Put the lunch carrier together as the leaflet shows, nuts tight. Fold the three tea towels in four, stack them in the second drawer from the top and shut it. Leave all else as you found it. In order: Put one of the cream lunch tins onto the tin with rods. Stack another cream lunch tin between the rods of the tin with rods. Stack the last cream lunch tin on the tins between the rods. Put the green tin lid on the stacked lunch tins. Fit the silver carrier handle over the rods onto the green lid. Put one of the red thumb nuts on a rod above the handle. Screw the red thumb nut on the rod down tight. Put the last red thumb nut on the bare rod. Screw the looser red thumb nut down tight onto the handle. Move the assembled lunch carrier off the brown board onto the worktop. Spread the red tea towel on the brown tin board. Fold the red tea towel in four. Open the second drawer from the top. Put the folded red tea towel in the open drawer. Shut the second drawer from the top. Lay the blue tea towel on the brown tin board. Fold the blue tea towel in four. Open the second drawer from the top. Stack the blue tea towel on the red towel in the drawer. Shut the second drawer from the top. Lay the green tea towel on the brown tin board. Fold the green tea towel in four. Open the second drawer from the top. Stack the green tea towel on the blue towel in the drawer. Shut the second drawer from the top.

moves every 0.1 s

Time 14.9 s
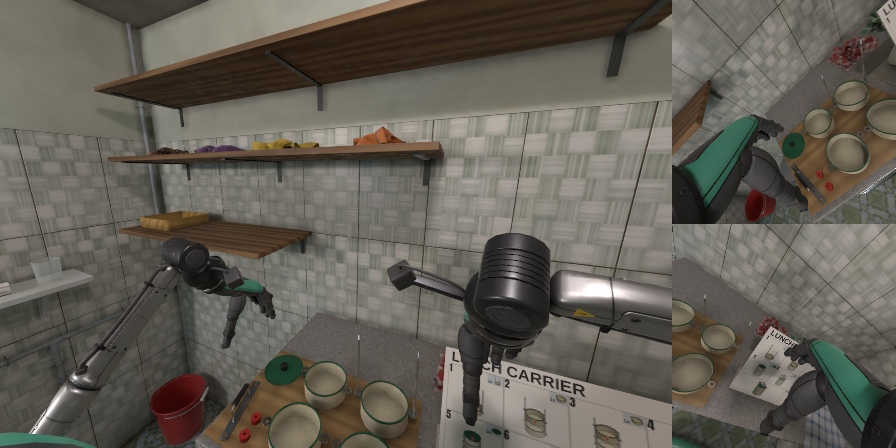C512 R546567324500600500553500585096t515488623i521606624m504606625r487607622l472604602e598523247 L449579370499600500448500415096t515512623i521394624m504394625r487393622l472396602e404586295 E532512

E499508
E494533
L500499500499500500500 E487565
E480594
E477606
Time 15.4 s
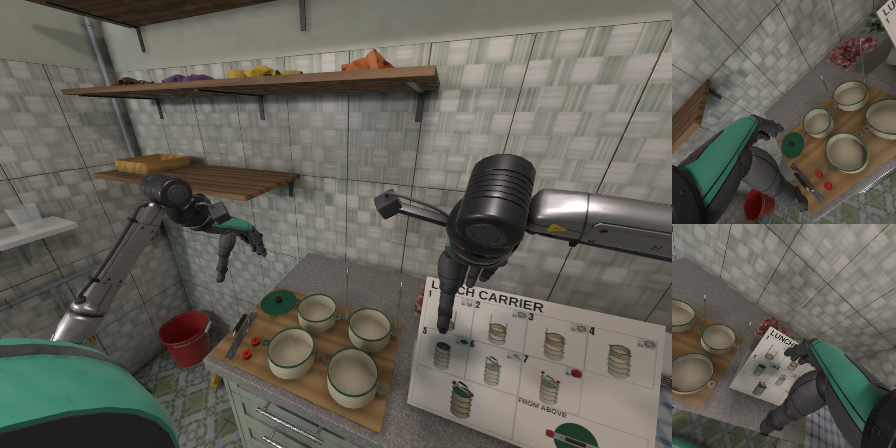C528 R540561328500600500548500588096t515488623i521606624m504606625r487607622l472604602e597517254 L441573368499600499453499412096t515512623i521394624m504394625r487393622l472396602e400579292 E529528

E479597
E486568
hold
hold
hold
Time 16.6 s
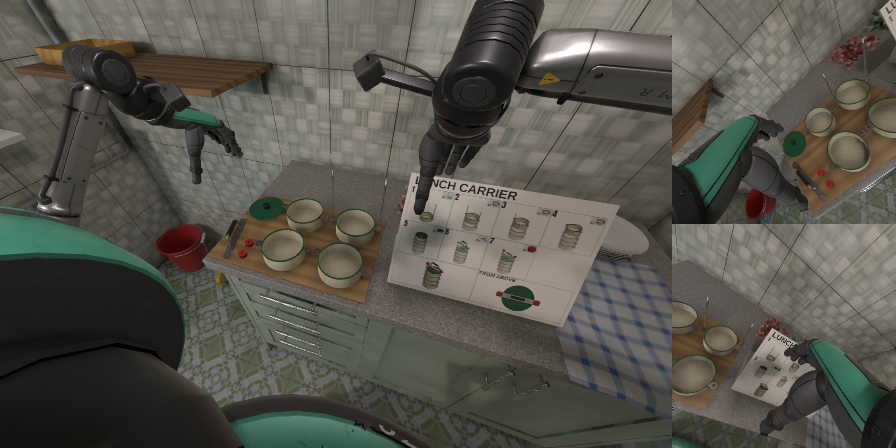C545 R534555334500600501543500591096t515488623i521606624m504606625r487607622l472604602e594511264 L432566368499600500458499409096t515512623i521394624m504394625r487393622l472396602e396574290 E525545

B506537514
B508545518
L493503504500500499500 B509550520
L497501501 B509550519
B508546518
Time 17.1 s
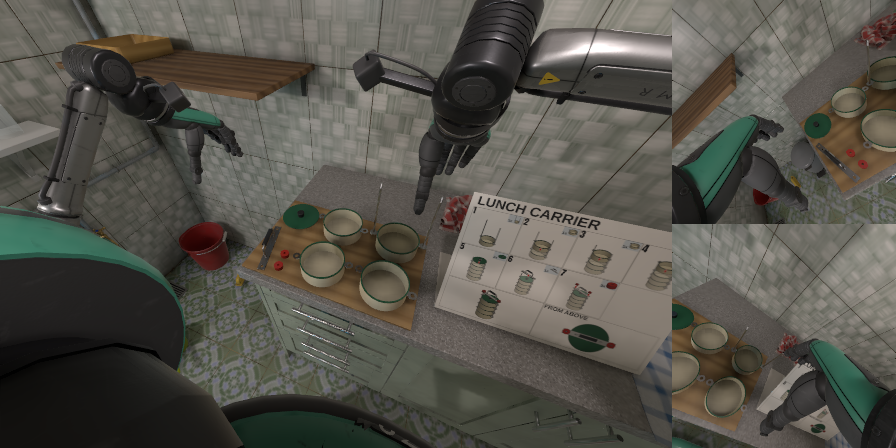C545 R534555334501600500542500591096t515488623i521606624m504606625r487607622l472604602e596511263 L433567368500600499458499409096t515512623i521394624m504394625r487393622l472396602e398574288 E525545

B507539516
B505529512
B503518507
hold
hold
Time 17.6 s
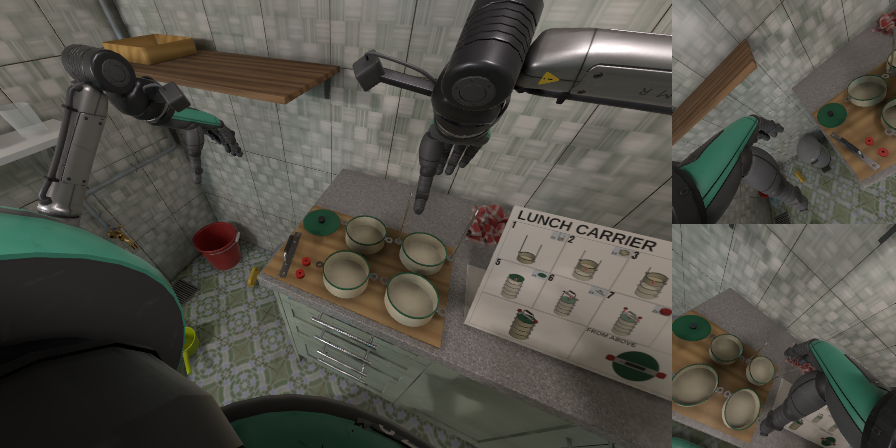C545 R534555334501600500542500591096t515488623i521606624m504606625r487607622l472604602e596511263 L433567368500600499458499409096t515512623i521394624m504394625r487393622l472396602e398574288 E525545

hold
hold
hold
hold
E496500
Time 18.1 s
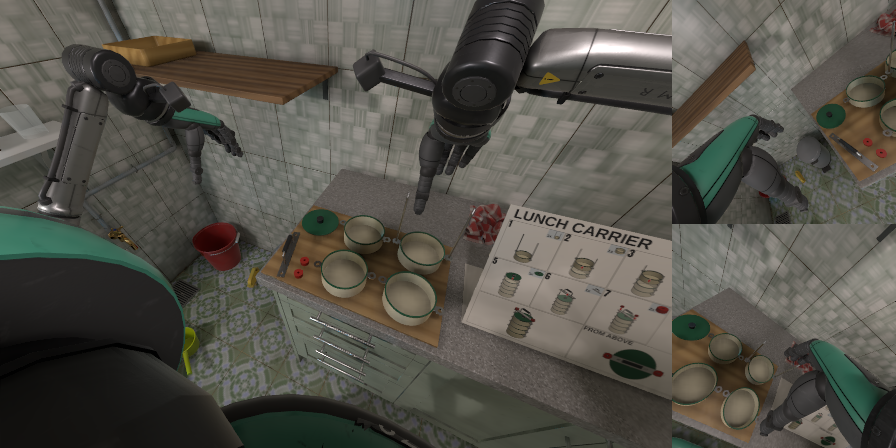C545 R534555334500600500542500591096t515488623i521606624m504606625r487607622l472604602e595511264 L433567368500600500458500409096t515512623i521394624m504394625r487393622l472396602e397574289 E525545

E478500
E453500
E435500
E437500
hold
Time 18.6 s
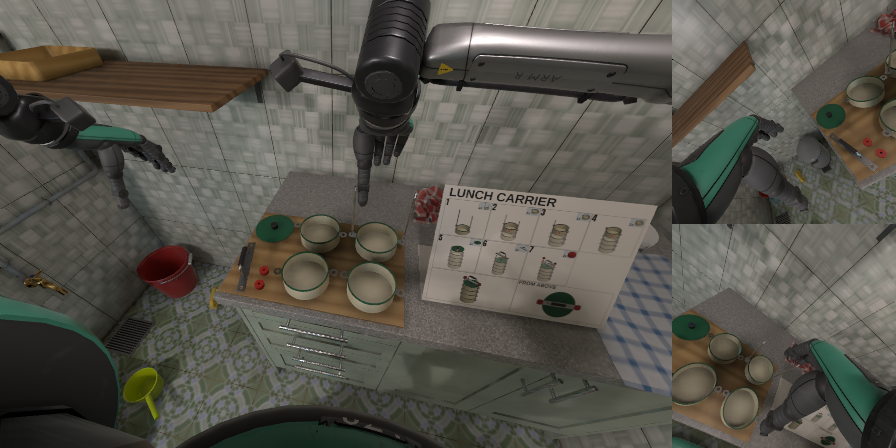C545 R508555340500600500519500598096t515488623i521606624m504606625r487607622l472604602e584511288 L401567347500600500482500402096t515512623i521394624m504394625r487393622l472396602e385574262 E511545

hold
hold
hold
hold
hold
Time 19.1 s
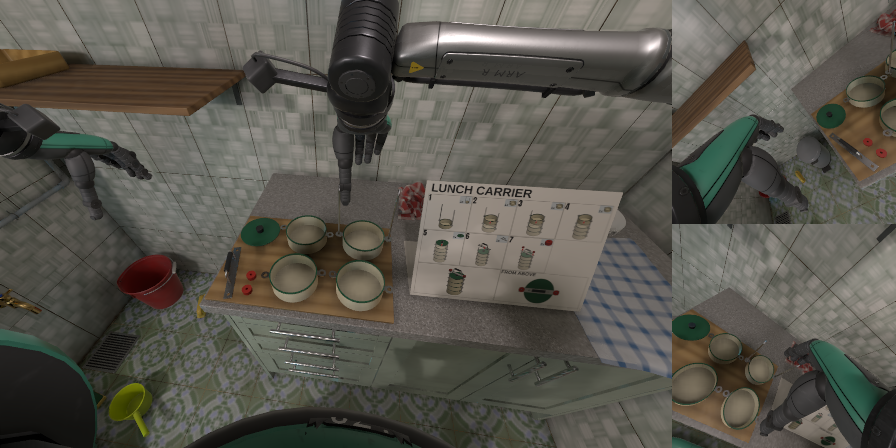C545 R503555340500600500514500599096t515488623i521606624m504606625r487607622l472604602e582511291 L396567343500600500486500401096t515512623i521394624m504394625r487393622l472396602e385574257 E508545

hold
Ri500501500
Rt500495498i500506497m500503498r500501500
Rt497487494i500514493m500510495r500506497l500503498
Rt500481488i500520487m500516489r500511493l500507495
Rt501481486i500521486m500517488r500519487l498515488
Rt500488489i500513489m500511491r500515489l498516485
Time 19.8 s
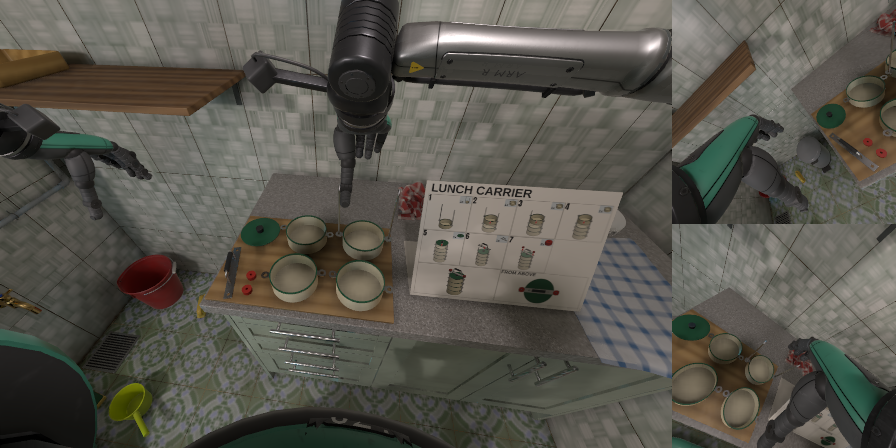C545 R503555340500600500514500599096t515470613i521623614m504621616r487618615l472610598e582511291 L396567343500600500486500401096t515512623i521394624m504394625r487393622l472396602e385574257 E508545

Rt498494493i500507492m500510492
Rt499498497i500502496r500507494
Rt501499499i500501498m500504497l499504496
R500501500
R501504500l499504496
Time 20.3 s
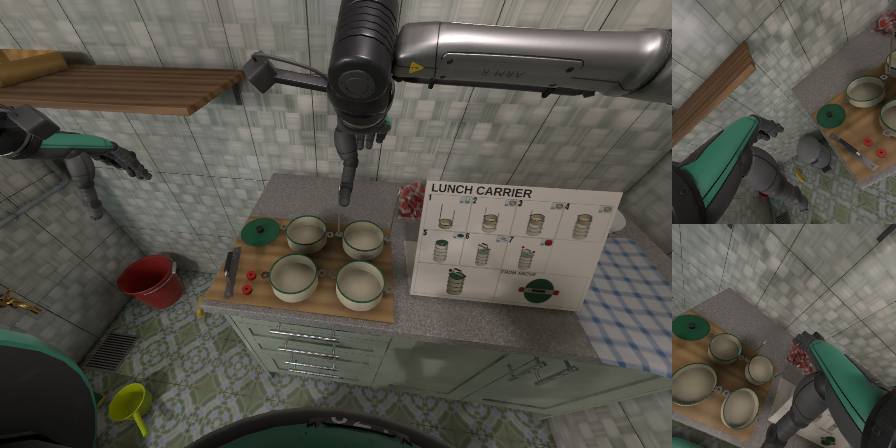C545 R503555340500600500514500599096t515464606i521630607m504631608r487631605l470622588e582511291 L396567343500600500486500401096t515512623i521394624m504394625r487393622l472396602e385574257 E508545

R502510499500501500500m500499500r500499500l499503496
R503519499r500499500
R503527499500502500500t500501500r500499501l500501499
R504534498500502500500t500504503i500498502m500499501
R505538498500503500500t500501500i500500501m500501500r500499501l501499501
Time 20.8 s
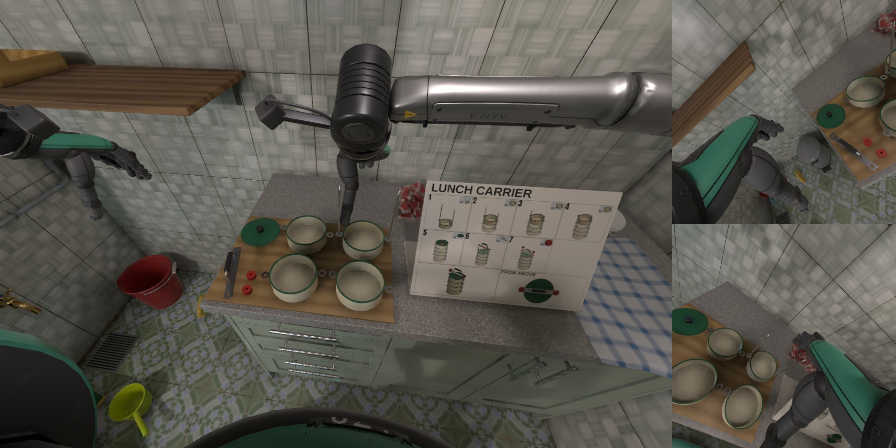C545 R504567340500600500517500599096t515465607i521629607m504629608r487630605l469625584e583516292 L396567343500600500486500401096t515512623i521394624m504394625r487393622l472396602e385574257 E508545

R506539498500503500500t500502502i500498501m500500501
R505540498500503500500t500500501i500499501m500499501r500499501l500499501
R505540498500503500500t500501501i500497501r500499501
R505539498500503500500t500498499i500501500l500501499
R505539498t500501500i500499500r500499501l500499501
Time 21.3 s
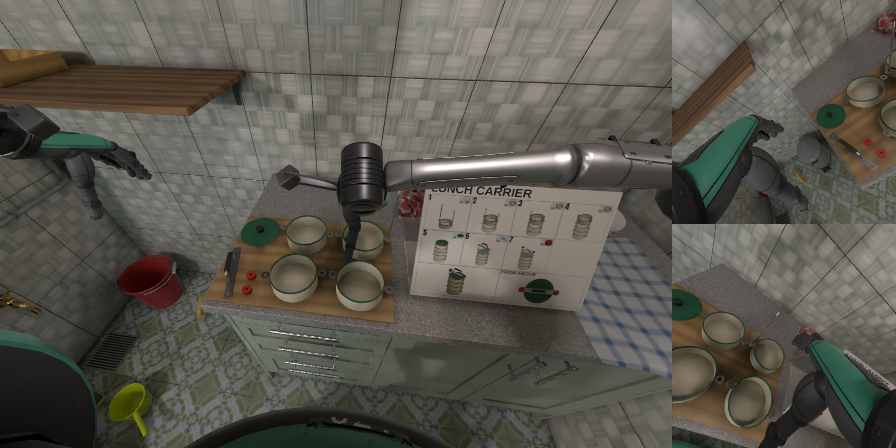C545 R507589339500600500522500597096t515466609i521627609m504629610r487629607l470624585e583525293 L396567343500600500486500401096t515512623i521394624m504394625r487393622l472396602e385574257 E508545

R505539498500502500500t500499499i500501499l500501499
R505539498500503501500t500501501i500499500r500499501l501498502
R505539498500503501500t500505504i500498502m500498501r500498501
R505539498500503500500t500502502i500499502m500497502
R505538498500503500500t500502501i500501500m500499501r500499501l500499501
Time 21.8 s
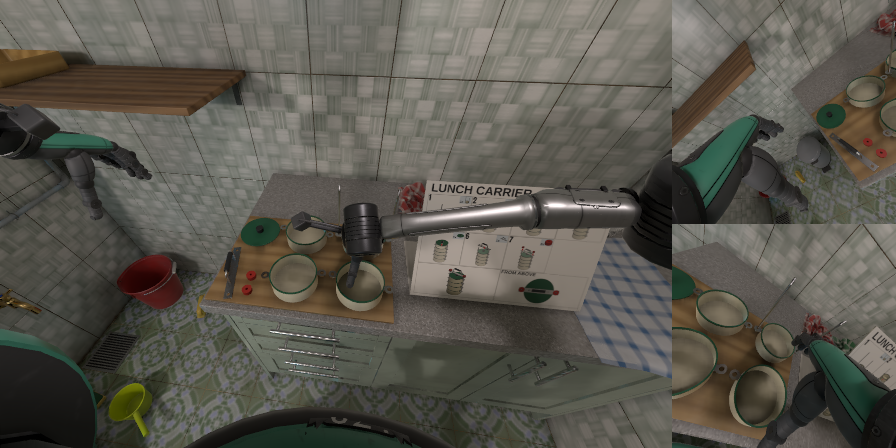C545 R510610338500600499527500596096t515469611i521626610m504627610r488627608l470622587e582535294 L396567343500600500486500401096t515512623i521394624m504394625r487393622l472396602e384574257 E508545

R504534499t500498499i500501500l500502498
R503527499501502500500t500501500i500498501l500500501
R503518499t500506504i500495503m500498501
R502511499t500500501i500499501m500501500
Rt500502502i500498501m500499501
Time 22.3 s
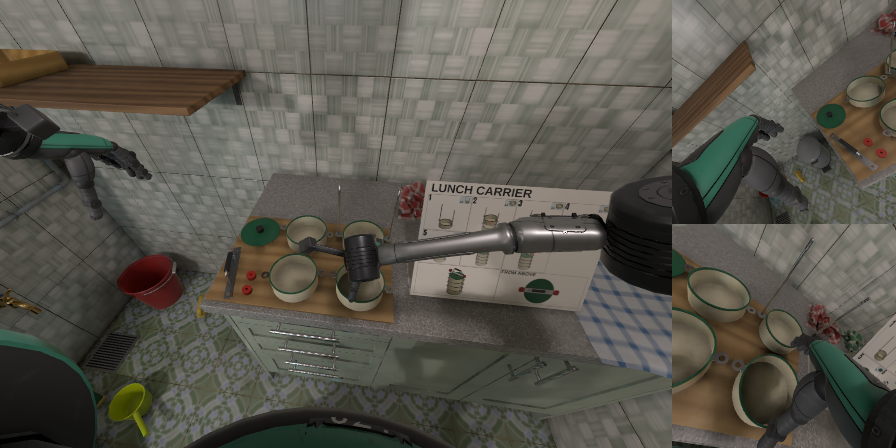C545 R511623337500600500530500596096t515472613i521624612m504626611r488626608l470622587e581542294 L396567343500600500486500401096t515512623i521394624m504394625r487393622l472396602e385574257 E508545

Rt500505503i500497502m500498501
Rt500497499i500501500m500499501
Rt500496498i500502499
hold
hold
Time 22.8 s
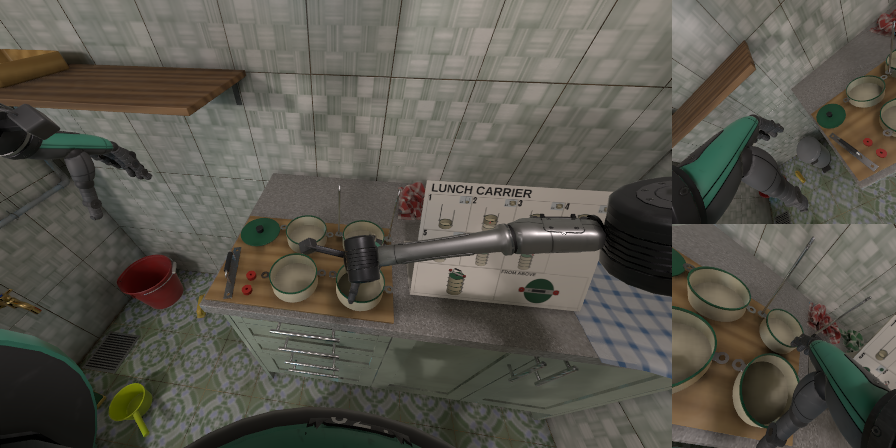C545 R511623337500600500530500596096t515469612i521625611m504626612r488626608l470622588e581542294 L396567343500600500486500401096t515512623i521394624m504394625r487393622l472396602e385574257 E508545

hold
R501499500
hold
hold
R500502499t500500499
R500505499t500498497i500503498m500502498r500502498l499502497
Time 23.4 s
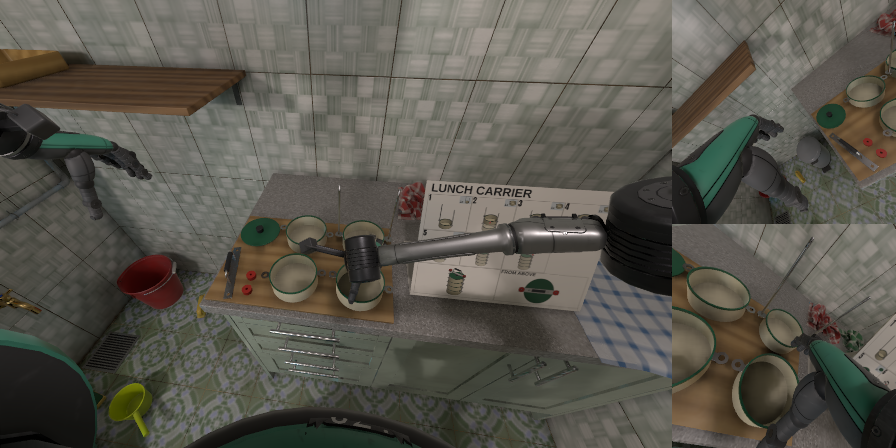C545 R512623337500600500530500596096t515468611i521625611m504626612r488626608l470622588e581542294 L396567343500600500486500401096t515512623i521394624m504394625r487393622l472396602e385574257 E508545

R499509498t500498497m500503498
R498512497499500500500t500498498i500503498m500503498r500503498
R498516497t500498498i500502498m500502498r500502498l500501499
R499519498l500501499
R500518499
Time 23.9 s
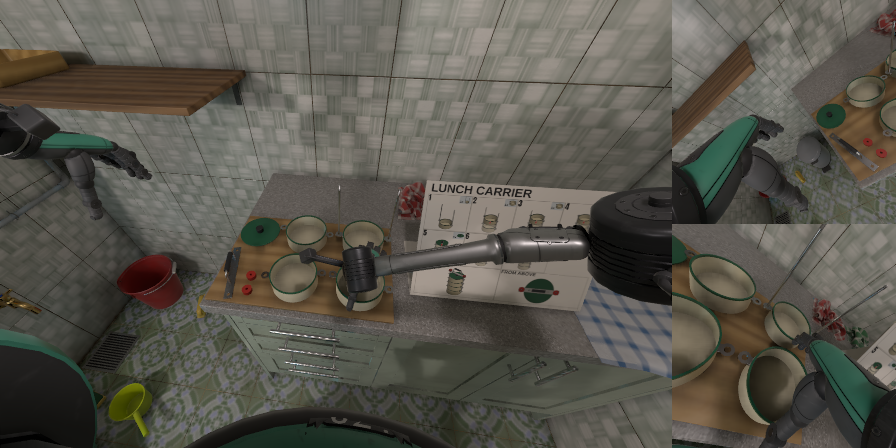C545 R511631336500600499530501596096t515465607i521629608m504629609r487630606l470624585e579546294 L396567343500600500486500401096t515512623i521394624m504394625r487393622l472396602e385574257 E508545

R500515499
R500510500
R500506500
hold
hold
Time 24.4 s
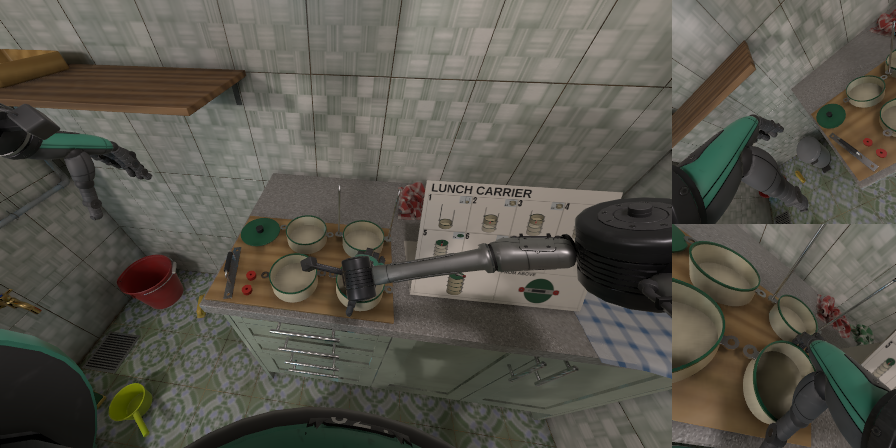C545 R511636336500600499530501595096t515465607i521629608m504629609r487630605l469624584e578549294 L396567343500600500486500401096t515512623i521394624m504394625r487393622l472396602e385574257 E508545

hold
Rt500505505i500494505m500495505r500495505l501497504
Rt500511509i500488509m500489509r500489509l502492509
Rt500511509i500487510m500488510r500488509l502492509
Rt500509507i500493506m500487509r500487509l502490510
R500501499t500503503i500498501m500500499r500496503l501495504
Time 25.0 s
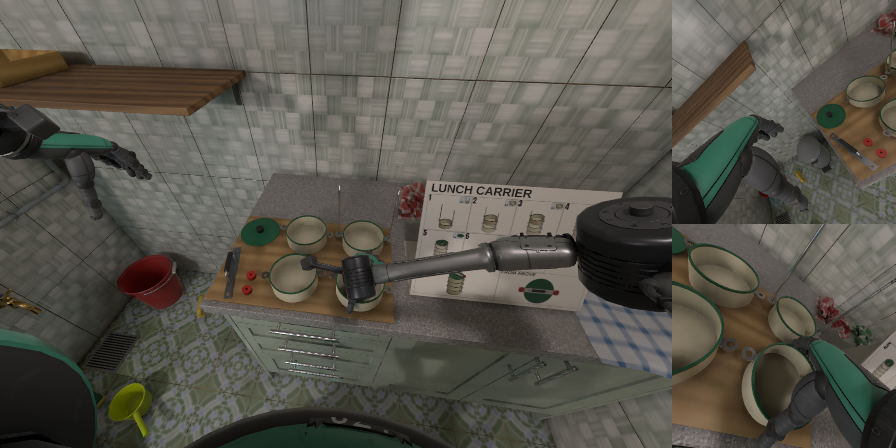C545 R511635336500600500530500595096t515474615i521621615m504620619r488617615l472616594e578548294 L396567343500600500486500401096t515512623i521394624m504394625r487393622l472396602e385574257 E508545

Rt500499498i500497501m500500498r500499501
Ri500497500
Rt500502499i500494503m500496502r500498501l500497502
Rt500503501r500498501
Rt500502502i500494504m500495503l500497503
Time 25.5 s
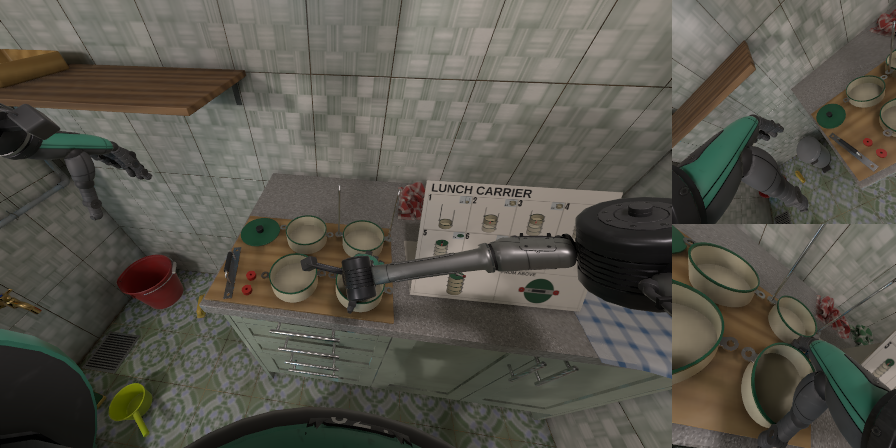C545 R511636336500600500530500595096t515476616i521619616m504618618r487616617l472610598e578549294 L396567343500600500486499401096t515512623i521394624m504394625r487393622l472396602e385574257 E508545

Rt500501501
hold
Rt500502501i500493503m500496502r500499500
R500500498t500505502i499492504m500496502l500497502
R500497498t500506503m500495502
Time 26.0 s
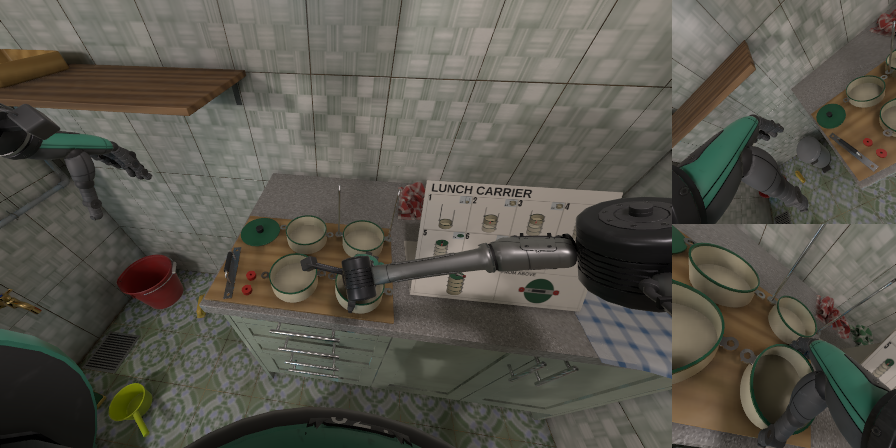C545 R511635336500600500530500596096t515479617i521616618m504615620r487614617l472608600e578549294 L396567343500600500486499401096t515512623i521394624m504394625r487393622l472396602e385574257 E508545

R500493499t500507503i499492504m501495502
R500487500t500508503i500491504m501495502l500498501
R500483500t500510503m501495502l500498501
R500481500t499511504i500492504m500494502
R501484501i499490504m500493502
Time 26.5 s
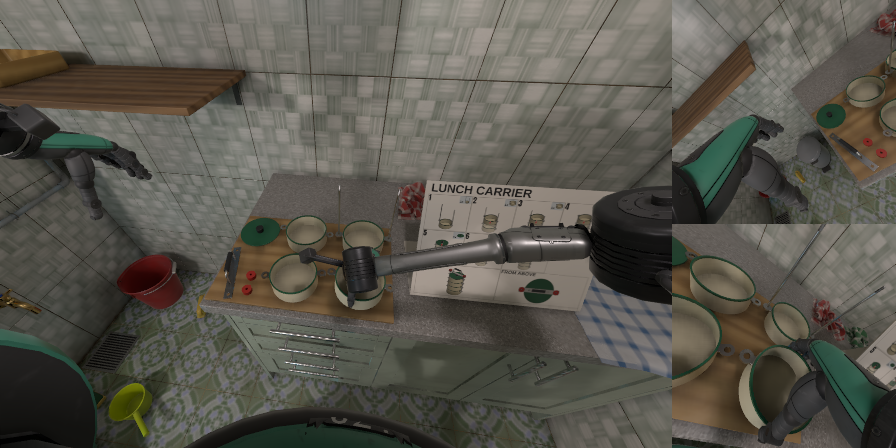C545 R511629336500600500530500596096t516481619i522615619m504614621r487614617l472605602e579545294 L396567343500600500486500401096t515512623i521394624m504394625r487393622l472396602e385574257 E508545

R500488500t499511503i499488504m500492502
R500493500t499513504i499488504
Rt500514504
Rt499515504i499488505m500491502r500499500
hold
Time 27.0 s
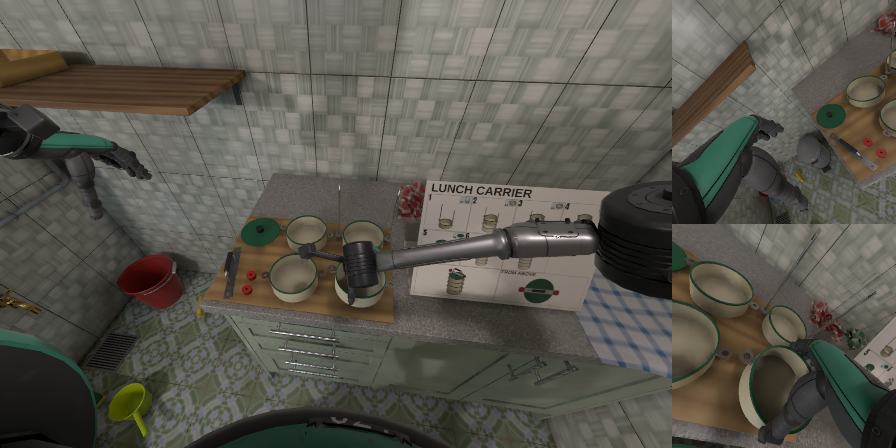C545 R511626336500600499530501595096t516482619i522615619m504614622r487613617l472605602e580543294 L396567343500600500486500401096t515512623i521394624m504394625r487393622l472396602e385574257 E508545

Rt499517504i499486505
R500497500
R500493500
R500486500500499500500
R500477501501498499500
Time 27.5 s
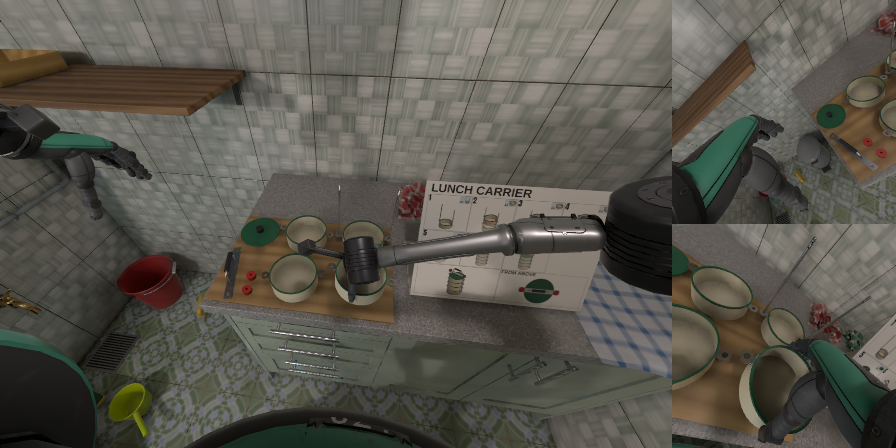C545 R511623336500600499529501596096t516482619i522615619m503614622r488613617l472605602e581542294 L396567343500600500486499401096t515512623i521394624m504394625r487393622l472396602e385574257 E508545

R500468502501497499500
R500463501500497499500
R500460501500497499500
R500459502500496499500
R500459503500496499500
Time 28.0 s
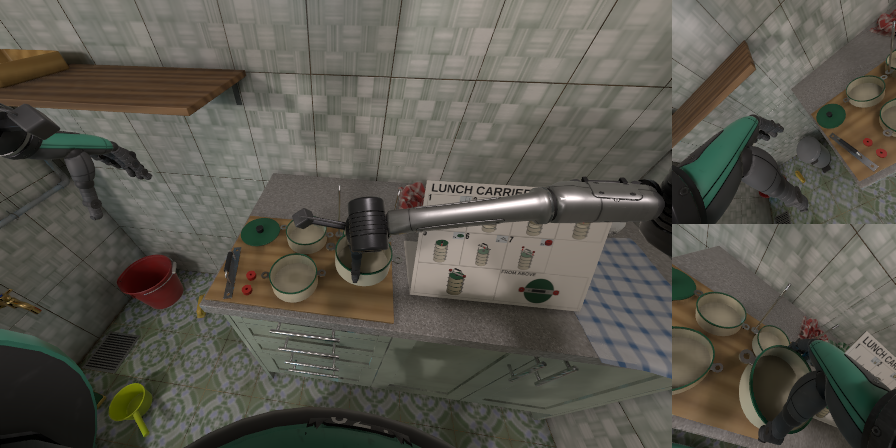C545 R511602337502600501523499597096t516482619i522615619m503614622r488613617l472605602e584531293 L396567343500600500486500401096t515512623i521394624m504394625r487393622l472396602e385574257 E508545

R500459503500495499500
R501460507501495499500
R502463514501496499500
R503470523500497500500t498516504i499485505m501490502r500501500
R504480531500497500500
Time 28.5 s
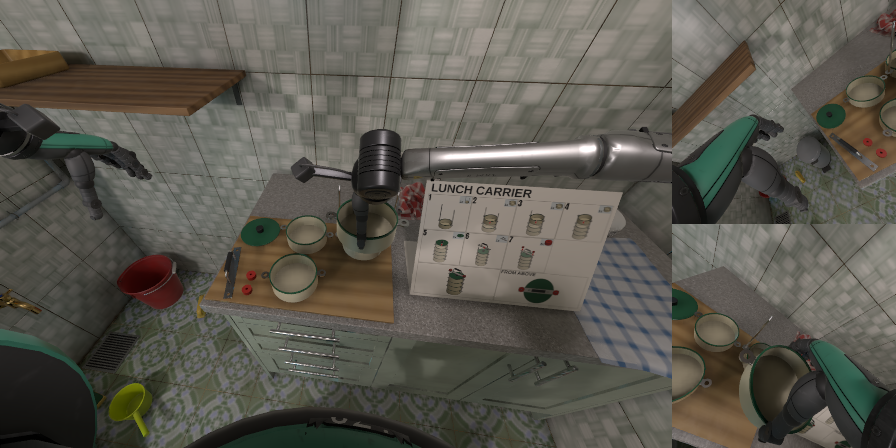C545 R512584343503600501516498599096t516482619i522615619m504614622r488613617l472605602e587522291 L396567343500600500486500401096t515512623i521394624m504394625r487393622l472396602e385574257 E508545

R505489537500498500500
R506495540500498500500
R505498537
R505499533501499500500
R504500529
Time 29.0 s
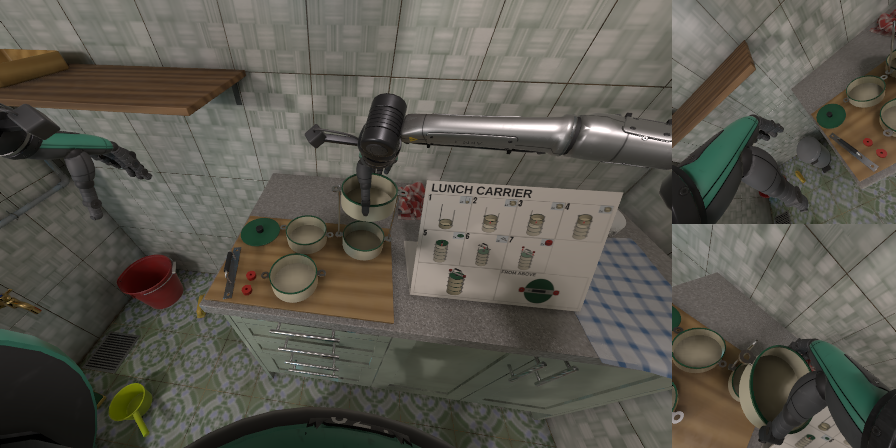C545 R515581364503600501512499599096t515482619i522615619m504614622r487614617l472605602e583522293 L396567343500600500486499401096t515512623i521394624m504394625r487393622l472396602e385574257 E508545

R504500528
R503501526
R503502523
R502505516
R501507508
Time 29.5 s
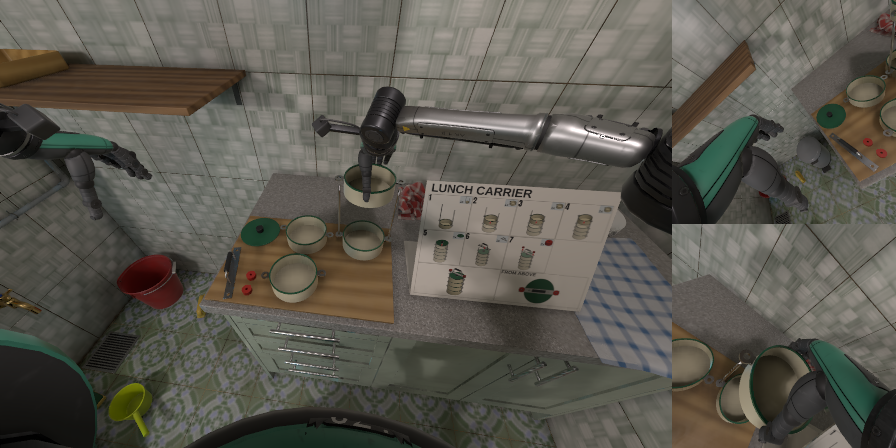C545 R516583376503600501512499599096t515482619i522615619m504614622r487614617l472605602e578525295 L396567343500600500486499401096t515512623i521394624m504394625r487393622l472396602e385574257 E508545

R500507502
R500504499
R500502499
hold
hold
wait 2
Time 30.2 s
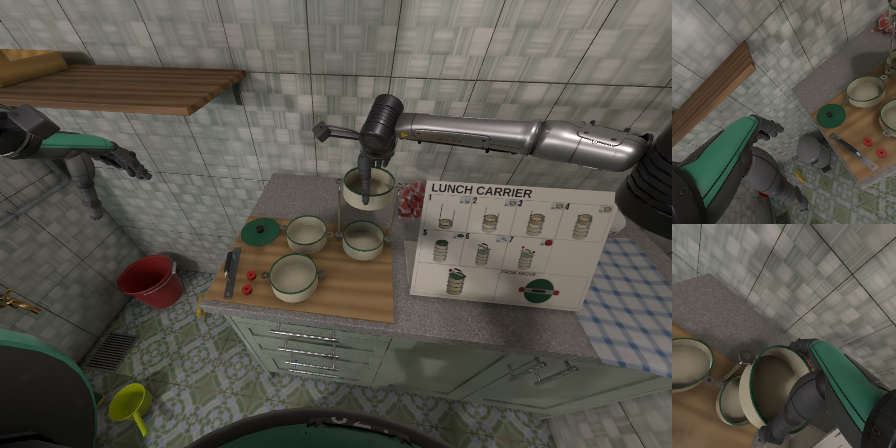C545 R516585376503600502512498599096t515482619i522615619m504614622r487614617l472605602e577526296 L396567343500600500486499401096t515512623i521394624m504394625r487393622l472396602e385574257 E508545

R501500500
R501502500
R501503500
R501505500
R501507500
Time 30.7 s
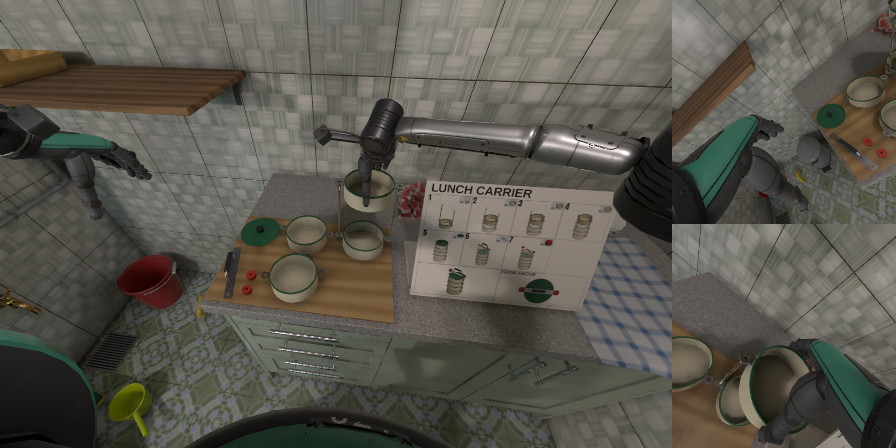C545 R517587376503600502512498599096t515482619i522615619m504614622r487614617l472605602e577527296 L396567343500600500486500401096t515512623i521394624m504394625r487393622l472396602e385574257 E508545

R501509500t499515504i499485505r500499501
R500510500
R500510500
R500510500r500498501
R500509500
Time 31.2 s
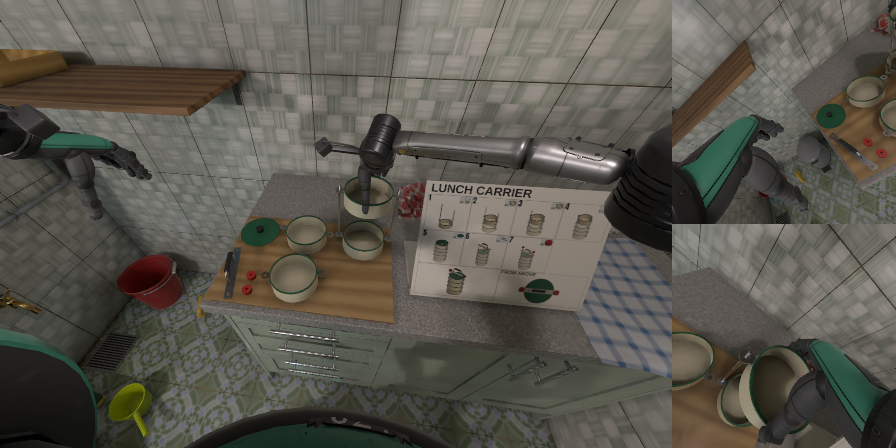C545 R517593376503600502512498599096t515482619i522614619m504614622r488613618l472605602e577529296 L396567343500600500486500401096t515512623i521394624m504394625r487393622l472396602e385574257 E508545

R500507500
R500504500
R500502499
R500501499m500490502r500498501
hold
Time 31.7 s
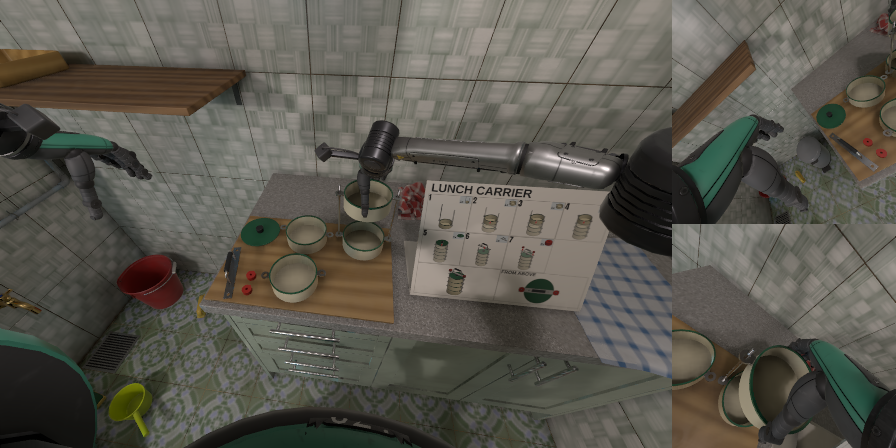C545 R517595376503600502512498599096t515482619i522614619m504614622r487612618l472605602e576530296 L396567343500600500486500401096t515512623i521394624m504394625r487393622l472396602e385574257 E508545

hold
hold
R500501500r500497501
R500505500
R500511499
R500517499
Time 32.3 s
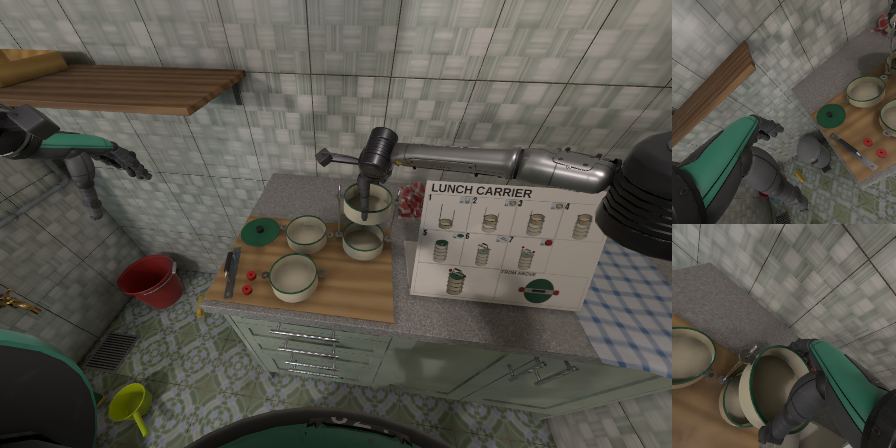C545 R517599376503600502512498599096t515481619i522614619m504614622r487612619l472605602e576532296 L396567343500600500486500401096t515512623i521394624m504394625r487393622l472396602e385574257 E508545

R500522500
R500525500
R500526500
R501526500
R501526500
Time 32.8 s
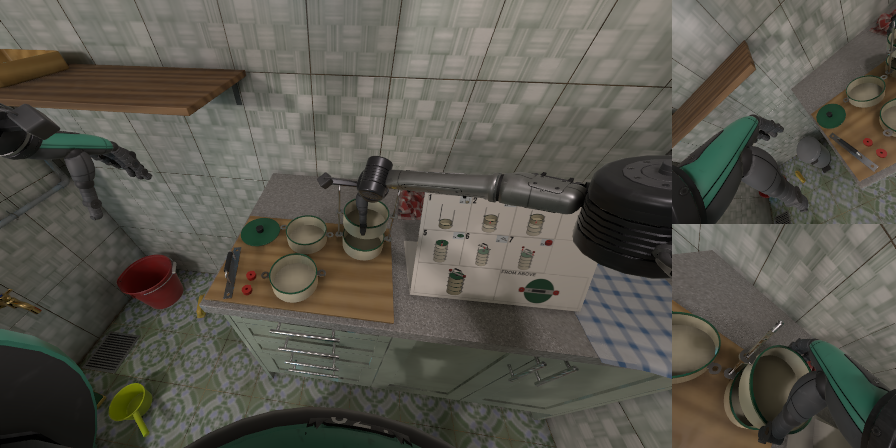C545 R517613377503600501512498599096t516481619i522614619m504614622r487612619l472605602e574538297 L396567343500600500486500401096t515512623i521394624m504394625r487393622l472396602e385574257 E508545

R500525499
R500519499t499515504r501496501
R500512499
R500507500
R500505500
